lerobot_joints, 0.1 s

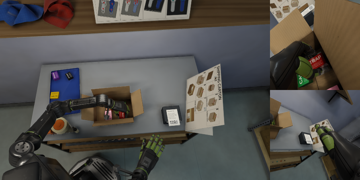R joints 77 70 -53 137 61 -77 53, 437 -222 298, 29 5 -95, 93 20 30, 30, tips 55 104 74, 27 144 97, 4 154 102, -18 145 97, -40 122 85. L joints 54 30 -56 86 63 -62 2, 554 77 58, -7 -8 -99, -73 68 -1, 34, tips 15 -20 124, 21 -69 125, 4 -69 125, -12 -69 122, -27 -66 109. Torso joints 458. Base. Camera 314 -238 1237, 34 28 -90, 66 -75 1
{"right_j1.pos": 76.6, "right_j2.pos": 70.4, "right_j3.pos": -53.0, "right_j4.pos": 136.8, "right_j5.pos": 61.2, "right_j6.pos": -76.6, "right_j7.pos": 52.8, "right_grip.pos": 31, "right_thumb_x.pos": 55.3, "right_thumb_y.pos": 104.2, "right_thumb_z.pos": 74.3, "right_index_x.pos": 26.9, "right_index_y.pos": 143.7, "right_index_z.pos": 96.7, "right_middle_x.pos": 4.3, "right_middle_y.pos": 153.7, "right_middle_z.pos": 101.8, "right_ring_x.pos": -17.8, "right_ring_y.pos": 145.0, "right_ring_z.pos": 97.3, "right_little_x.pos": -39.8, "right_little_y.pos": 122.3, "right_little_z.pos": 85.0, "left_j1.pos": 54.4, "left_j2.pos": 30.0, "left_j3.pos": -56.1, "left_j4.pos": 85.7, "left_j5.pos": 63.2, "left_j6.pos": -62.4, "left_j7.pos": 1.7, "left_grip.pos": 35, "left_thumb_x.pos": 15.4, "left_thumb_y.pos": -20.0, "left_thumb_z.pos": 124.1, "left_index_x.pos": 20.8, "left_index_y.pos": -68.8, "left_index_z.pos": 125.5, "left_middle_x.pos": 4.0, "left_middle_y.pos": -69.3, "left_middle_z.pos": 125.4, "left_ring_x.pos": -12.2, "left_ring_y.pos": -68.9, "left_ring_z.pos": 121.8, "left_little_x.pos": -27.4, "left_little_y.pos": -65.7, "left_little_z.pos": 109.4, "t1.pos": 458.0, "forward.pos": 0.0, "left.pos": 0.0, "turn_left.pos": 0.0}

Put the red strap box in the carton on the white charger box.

{"right_j1.pos": 76.6, "right_j2.pos": 70.4, "right_j3.pos": -53.1, "right_j4.pos": 136.8, "right_j5.pos": 61.1, "right_j6.pos": -76.6, "right_j7.pos": 52.8, "right_grip.pos": 31, "right_thumb_x.pos": 55.0, "right_thumb_y.pos": 104.2, "right_thumb_z.pos": 74.4, "right_index_x.pos": 26.8, "right_index_y.pos": 143.2, "right_index_z.pos": 96.3, "right_middle_x.pos": 4.3, "right_middle_y.pos": 154.0, "right_middle_z.pos": 101.4, "right_ring_x.pos": -17.3, "right_ring_y.pos": 144.7, "right_ring_z.pos": 97.5, "right_little_x.pos": -40.0, "right_little_y.pos": 122.7, "right_little_z.pos": 84.5, "left_j1.pos": 54.4, "left_j2.pos": 30.0, "left_j3.pos": -56.1, "left_j4.pos": 85.5, "left_j5.pos": 63.3, "left_j6.pos": -62.5, "left_j7.pos": 1.6, "left_grip.pos": 20, "left_thumb_x.pos": 15.4, "left_thumb_y.pos": -29.0, "left_thumb_z.pos": 123.1, "left_index_x.pos": 20.8, "left_index_y.pos": -62.8, "left_index_z.pos": 124.4, "left_middle_x.pos": 4.0, "left_middle_y.pos": -67.2, "left_middle_z.pos": 125.3, "left_ring_x.pos": -12.6, "left_ring_y.pos": -66.5, "left_ring_z.pos": 120.8, "left_little_x.pos": -27.3, "left_little_y.pos": -65.5, "left_little_z.pos": 109.4, "t1.pos": 458.0, "forward.pos": 0.0, "left.pos": 0.0, "turn_left.pos": 0.0}
